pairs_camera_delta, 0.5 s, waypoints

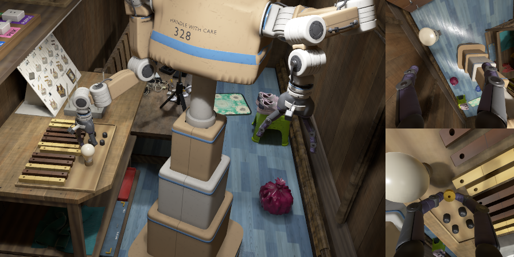R -439 77 1701, -8 82 57, -83 -37 42, 18, tips 0 -18 146, 0 16 146. L 254 32 1114, -7 81 58, -91 -29 29, 126, tips 0 75 146, 0 -74 147. Base. Camera 1113, 7 -82 -57

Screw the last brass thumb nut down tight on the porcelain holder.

R: position x=+2 y=-23 z=-16 rotation rx=+0.1 ry=+0.0 rz=-0.1 grip=-15 thumb thumb_x=+0 thumb_y=+12 thumb_z=-5 index index_x=+0 index_y=-18 index_z=-8 | L: position x=+0 y=+0 z=+0 rotation rx=+0.0 ry=+0.0 rz=+0.0 | base forward=+0 left=+0 turn_left=+0.0
